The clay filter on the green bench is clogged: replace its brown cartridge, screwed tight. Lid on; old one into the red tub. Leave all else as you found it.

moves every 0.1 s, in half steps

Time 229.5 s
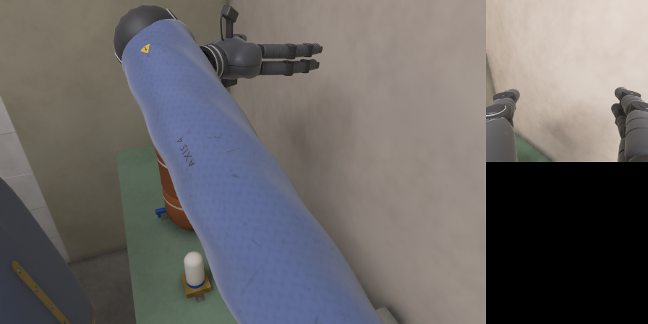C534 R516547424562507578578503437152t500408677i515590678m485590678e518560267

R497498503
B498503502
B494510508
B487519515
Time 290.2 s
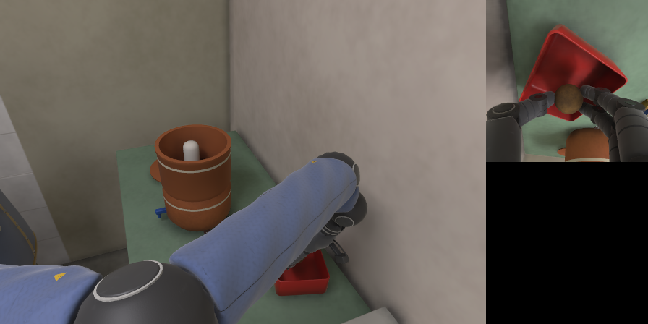C534 R538671397478591535416500446037t500470675i515530678m485530677e479569288

R500512498490500494500t500508498i500493499m500494499e508506516
R499512496482500488500t500500501i500499500m500500501e511504526
R501514496476500486500t500501500i500499500e511502534
R501514496473500482500t500501499m500499500e509490545
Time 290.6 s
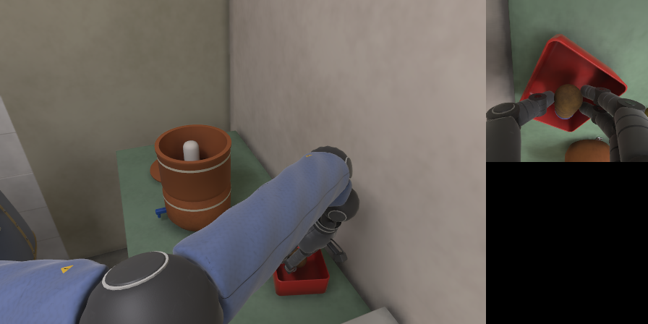C534 R539673395484596525416500446041t500468676i515532678m485532678e480569292

R501508496473500482500t500502499
R499504496476500486500
R500500498485500491500t500503499i500498499m500497499
Rt500502500i500497499m500498500
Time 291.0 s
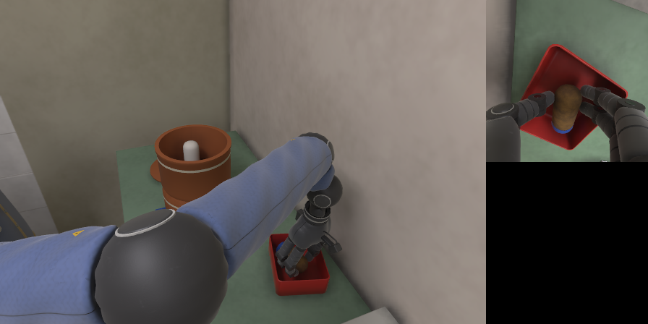C534 R540675394494599510416500446041t500468676i515531678m485532678e480564300

Rt500506499i500494499m500495500
Rt500510498i500491498m500492499
Rt500508498i500494499m500494499
Rt500502499i500499499m500499499
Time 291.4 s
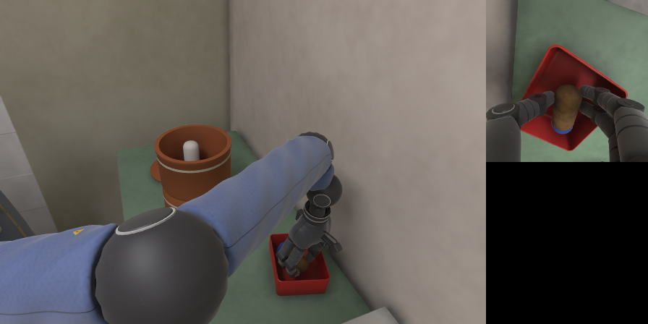C534 R540675394494599509416500446039t500469676i515530678m485531678e480564300

Rt500498500i500502500m500502500
Rt500497500i500503500m500503500
Rt500496500i500504500m500504500
hold
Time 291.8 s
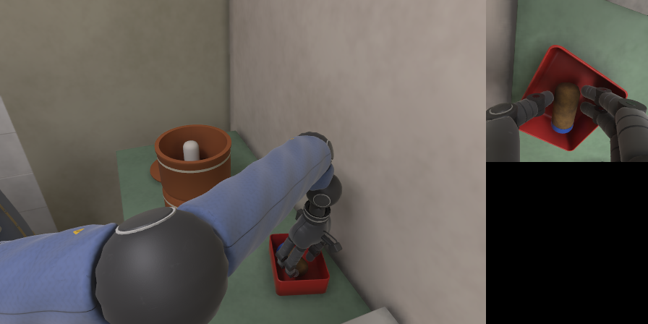C534 R540675394494599509416500446046t500465676i515533678m485535678e480564300

Rt500497500i500503500m500502500
Ri500502500
R498496500
R496482501t500499500
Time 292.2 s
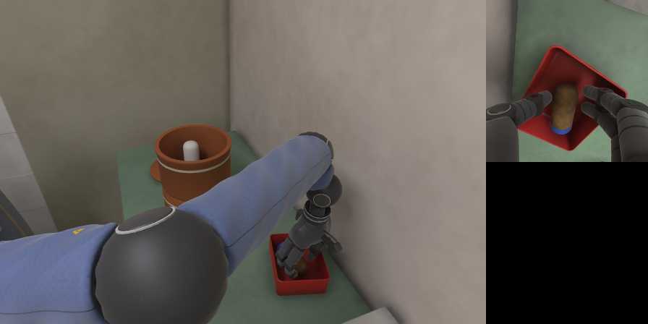C534 R540675394494599509416500446050t500463676i515536678m485536678e480564300

R496464501
R496440501500500498500
R490424501t500495500i500505500m500505500
R471420499500502498500t500494500i500506500m500506500e479462491
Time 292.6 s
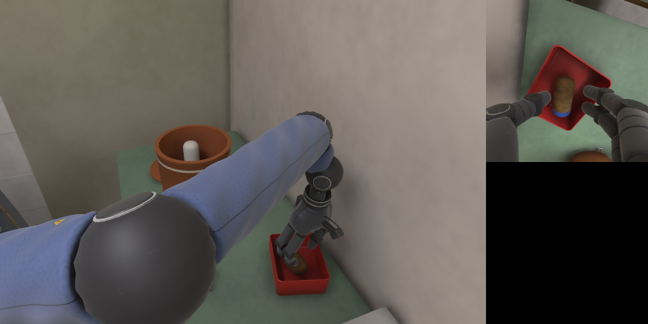C534 R538662394495599509416501447055t500461676i515538678m485538678e477559299

R450424496499504496500e473460476
R428436494499506494500e472470462
R415448491499508494500e470478454
R408456488499508494500i500501500e472482454
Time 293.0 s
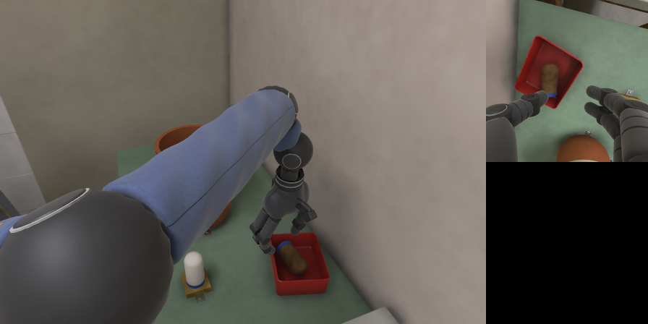C534 R522649392501600509413505451062t500457676i515541678m485541678e470551290

R407458491499508494500e468478457
R403466492499508494500e458460465
R401474490499508496500e459462467
R398482489499508496500e468480465
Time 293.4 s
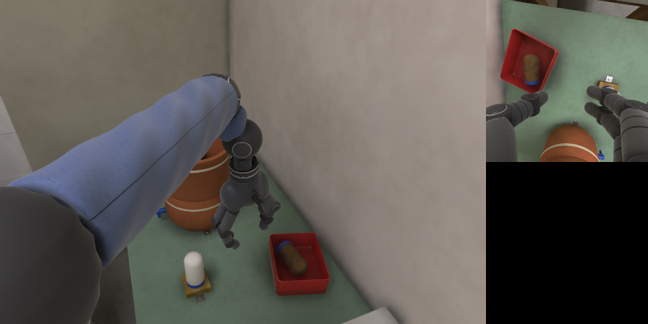C534 R501643389507599508411510456062t500457676i515542678m485542678e461543281

R398492489499508496500e477494465
R398498489499508496500e479496468
R399502491499506494500e483496473
R405504491500506494500e484496479
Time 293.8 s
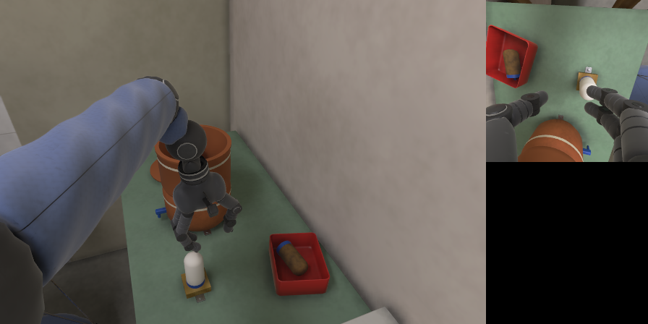C534 R480643386514599507409516461062t500457676i515542678m485542678e456540274

R416504493501506498500e485496483
R434504494500506500500
R456502497500504500500
R477500500
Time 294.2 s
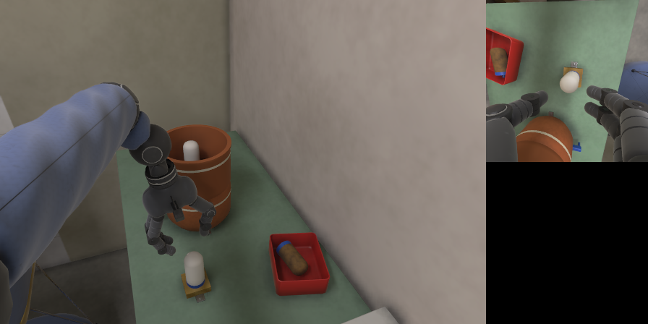C534 R468644385516598508408518465062t500457676i515542678m485542678e453539272

hold
hold
hold
R500506502497500503500
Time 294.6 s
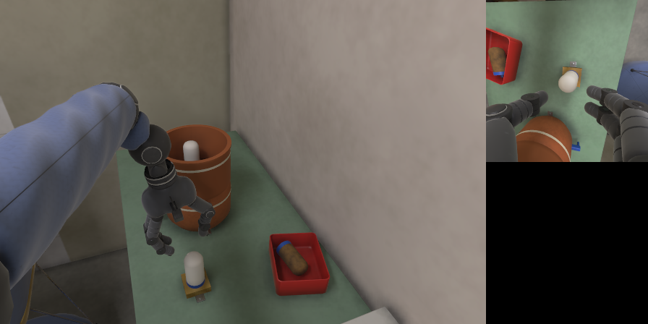C534 R467644385515599507408517465062t500457676i515542678m485542678e453539272

R505516503494500508500
R512528505493498514500
R514538507492498518500
R512548505492500517500e532522529
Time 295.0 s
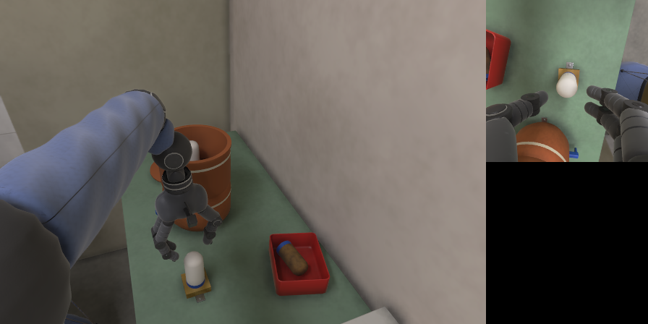C534 R470652385504600502407504464062t500457676i515542678m485542678e458542278

R507552504495500512500e529522524
R502544501497500505500
R500536500
R498528500
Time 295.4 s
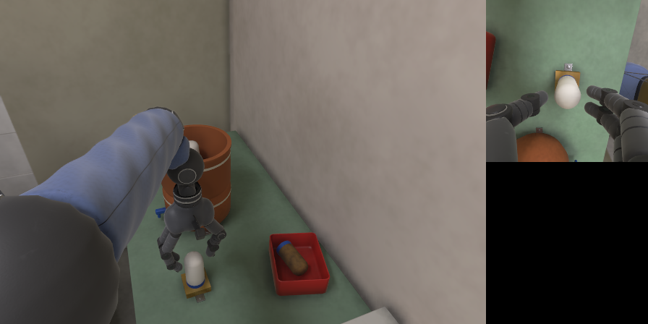C534 R471662386500600499407499464062t500457676i515542678m485542678e463545282

R498522500
R496510501
R496500501
hold
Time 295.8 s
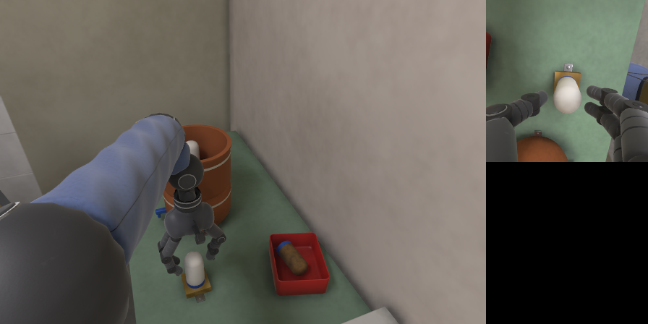C534 R471664386500600499407500464062t500457676i515542678m485542678e465547282

Rt500504500i500496500m500496500
R498498500t500511500i500488500m500488500
Rt500511500
Rt500511500i500488500m500488500
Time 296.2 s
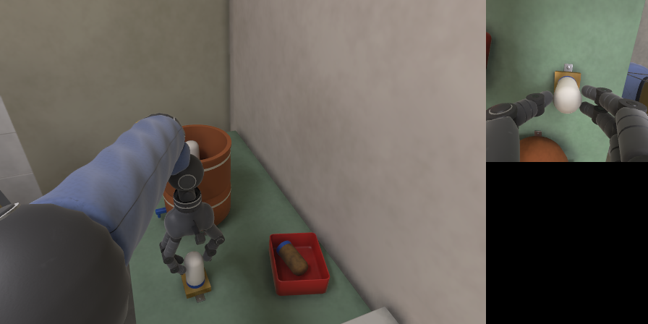C534 R471664386500600499407500464043t500466676i515532678m485532678e465547282

Rt500506499i500495499m500496499
Rt500517495i500488497m500488497
Rt500528489i500479493m500479493
Rt500530488i500477492m500477492
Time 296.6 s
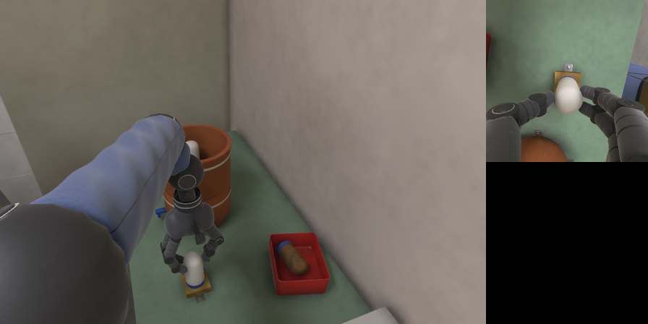C534 R471664386500600499407500464038t500470676i515530678m485530678e465547282

R498494500t500530488i500475492m500475492
R498486500
R499476502
R499466502
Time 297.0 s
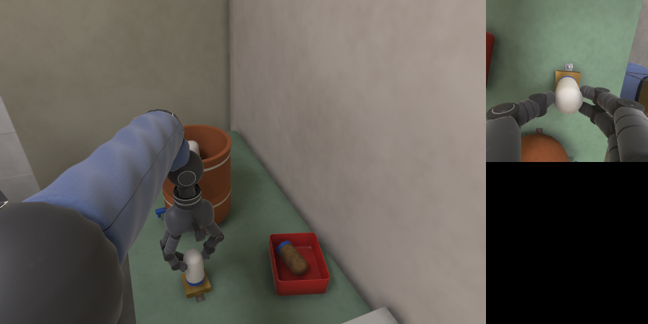C534 R471661386500600500407500464037t500470675i515530678m485530677e464546282

R498460500e483484492
R498462500e483484492
R496466501e488488495
R499478502
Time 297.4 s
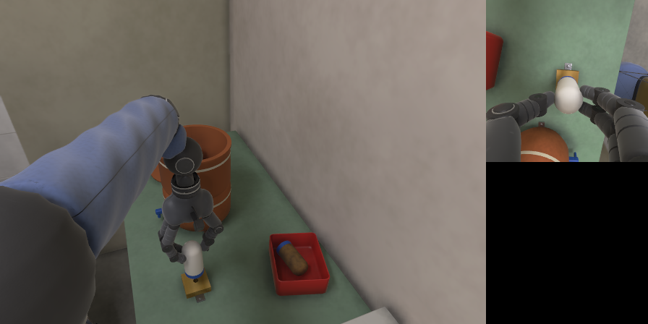C534 R471654386500600500407500464037t500470675i515530678m485530677e461543281

hold
hold
hold
R496478501501500498500
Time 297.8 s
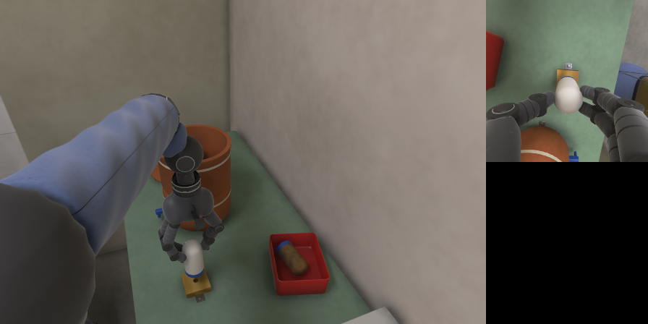C534 R471653386500600500407500464037t500470675i515530678m485530677e460542281

R494456501502500493500
R490430502505500488500e466476474
R491412504509500485500e457468468
R491396504508500483500e452466465
